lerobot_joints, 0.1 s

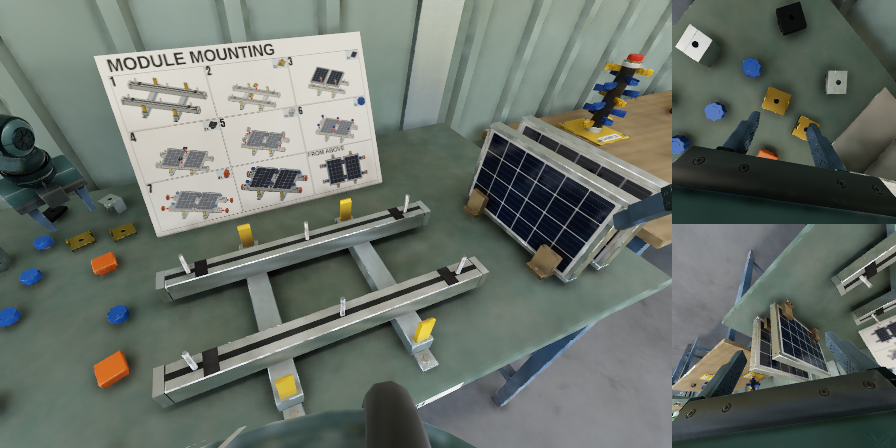R joints 84 82 -65 125 79 -84 41, 437 -352 259, 51 -1 -86, 0 100 -1, 110. L joints 75 70 -79 62 76 -72 -125, 503 621 91, 19 22 -96, 86 -50 5, 66. Torso joints 396. Base. Head 8 43. Camera 111 12 509, 72 11 -68, 15 -99 0
{"right_j1.pos": 84.0, "right_j2.pos": 82.4, "right_j3.pos": -65.3, "right_j4.pos": 124.7, "right_j5.pos": 79.2, "right_j6.pos": -83.6, "right_j7.pos": 41.4, "right_grip.pos": 100, "left_j1.pos": 74.7, "left_j2.pos": 69.9, "left_j3.pos": -79.4, "left_j4.pos": 62.2, "left_j5.pos": 75.5, "left_j6.pos": -71.8, "left_j7.pos": -125.5, "left_grip.pos": 60, "t1.pos": 396.1, "forward.pos": 0.0, "left.pos": 0.0, "turn_left.pos": 0.0, "pan.pos": 8.5, "tilt.pos": 42.9}

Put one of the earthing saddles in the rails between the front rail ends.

{"right_j1.pos": 84.0, "right_j2.pos": 82.5, "right_j3.pos": -65.3, "right_j4.pos": 124.7, "right_j5.pos": 79.3, "right_j6.pos": -83.5, "right_j7.pos": 41.3, "right_grip.pos": 100, "left_j1.pos": 73.4, "left_j2.pos": 66.0, "left_j3.pos": -79.9, "left_j4.pos": 52.9, "left_j5.pos": 75.6, "left_j6.pos": -69.4, "left_j7.pos": -137.9, "left_grip.pos": 60, "t1.pos": 396.1, "forward.pos": -0.1, "left.pos": -0.1, "turn_left.pos": 0.0, "pan.pos": 8.5, "tilt.pos": 42.9}
